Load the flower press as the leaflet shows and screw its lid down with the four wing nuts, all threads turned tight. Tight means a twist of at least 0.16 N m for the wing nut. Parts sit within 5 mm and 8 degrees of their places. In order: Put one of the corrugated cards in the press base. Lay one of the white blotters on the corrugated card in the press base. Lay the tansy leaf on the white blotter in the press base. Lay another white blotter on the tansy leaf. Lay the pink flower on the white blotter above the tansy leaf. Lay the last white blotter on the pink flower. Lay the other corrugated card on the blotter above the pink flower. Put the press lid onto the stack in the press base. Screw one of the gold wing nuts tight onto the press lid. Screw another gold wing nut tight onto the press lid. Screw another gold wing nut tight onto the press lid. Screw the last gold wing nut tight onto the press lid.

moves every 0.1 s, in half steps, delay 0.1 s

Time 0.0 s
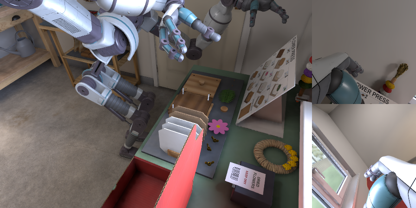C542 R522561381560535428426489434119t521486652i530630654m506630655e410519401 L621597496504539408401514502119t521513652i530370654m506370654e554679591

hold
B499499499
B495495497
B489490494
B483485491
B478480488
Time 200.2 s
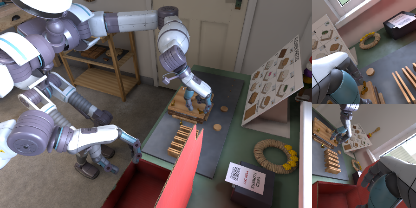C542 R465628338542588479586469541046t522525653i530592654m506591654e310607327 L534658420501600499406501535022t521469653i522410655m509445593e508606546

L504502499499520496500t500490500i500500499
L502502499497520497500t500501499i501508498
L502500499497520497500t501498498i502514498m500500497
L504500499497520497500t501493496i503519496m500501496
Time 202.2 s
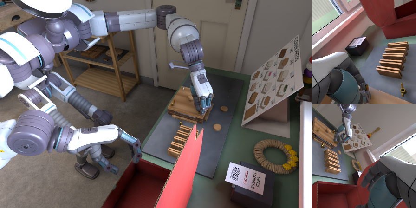C542 R466628338542588479586469541046t522525653i530592654m506591654e310607327 L537658420504600492463508593000t525453652i524427654m509444579e506609560

L497502499500512500500
L497502499500512500500
L497500499500512500500
L497500499501512502500
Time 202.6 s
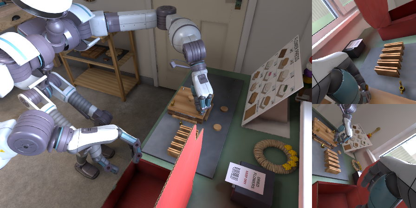C542 R466628338542588479586469541046t522525653i530592654m506591654e310607327 L537658420503600492470509595000t525453651i524427654m509444579e506610560

L497500499500512500500e501498497
L497500499500512500500
L497500499500512500500t494490497
L500500500500496500500
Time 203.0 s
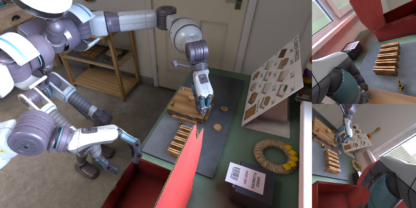C542 R466628338542588479586469541046t522525653i530592654m506591654e311607327 L537658420502600492477509597000t526453651i524427654m509444579e506610560

hold
hold
hold
hold
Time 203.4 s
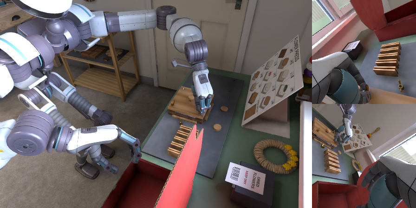C542 R465628338542588479586469541046t522525653i530592654m506591654e310607327 L537658420502600492475509596000t525453651i524427654m509444579e506610560

L499500498500508500500
L499500498500514500500
L500500500500516500500
L500500500500516500500t493491496i503514495
L500500500500518500500
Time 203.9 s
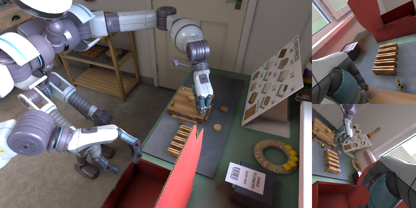C542 R466628338542588479586469541046t522525653i530592654m506591654e311607327 L537658420502600492481509598000t526453652i524427654m509444579e506611560

L500500500500498500500
hold
hold
hold
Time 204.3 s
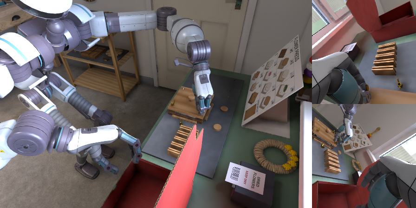C542 R466628338542588479586469542046t522525653i530592654m506591654e311607327 L537658420502600492482509598000t526454651i524427654m509444579e506611559

Lt492490496
Lt494492497i502511496
L498498501500494500500t498497499i501504499
L498498501500486500500t500501500i500499500
L498494501500478500500
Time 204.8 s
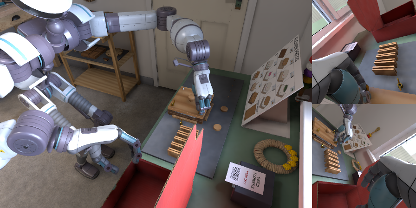C542 R466628338542588479586469541046t522525653i530592654m506591654e310607327 L537658420502600492479508597000t525454651i524426654m509444579e506611560

L500486500500476500500t500501500
L496472500500476500500t500501500i500499500
L491464499500476500500t500503500i500497500e501472497
L475468497501466502500t498509501i499493500m500501505e501470497
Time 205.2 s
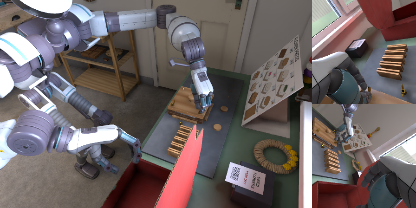C542 R465628338542588479586469541046t522525653i530592654m506591654e310607327 L536655420503600492463508593000t526455651i524425654m509444579e506608560

L460480496503454501500t497510501i499493500e503474486
L448494492503444503500t497508501m500502509e505482474
L447496490503440503500t497505501i499497500m500500506
L447500490503440503500m500500504
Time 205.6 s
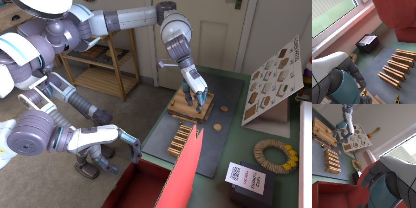C542 R465628338542588479586469541046t522525653i530592654m506591654e311607327 L528651419503600494435507576012t523465652i523418654m509446586e507603558

L446504493503440503500t499502501m500500503
L441520493505440502500m500500503e507496429
L436538490505444502500e505502419
L443548492504458500500m500500503
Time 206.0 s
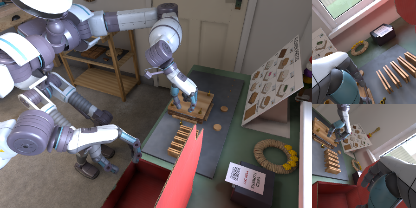C542 R465628338542588479586469541046t522525653i530592654m506591654e311607327 L517653417503600496410504543016t521467653i523417654m509446590e508602547

L459546494504474500500m500499503
L478530498
hold
L498502501500500500500
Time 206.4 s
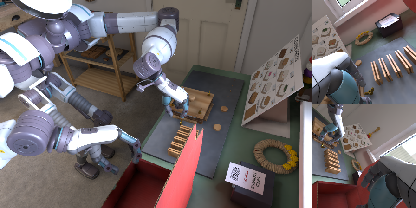C542 R466628338542588479586469541046t522525653i530592654m506591654e311607327 L510661416503600498404503527016t521467653i523417654m509445593e508606537

L500500500
hold
L504502494
L513506484
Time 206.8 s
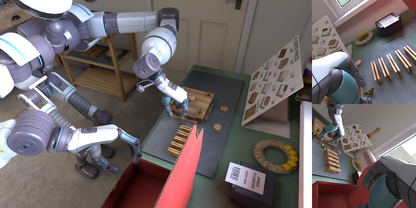C542 R465628338542588479586469541046t522525653i530592654m506591654e311607327 L510661416503600498404503527016t521467653i523417654m509445593e508606537

L517516478
L514530482500498500500e499510481
L508540488
L505538496
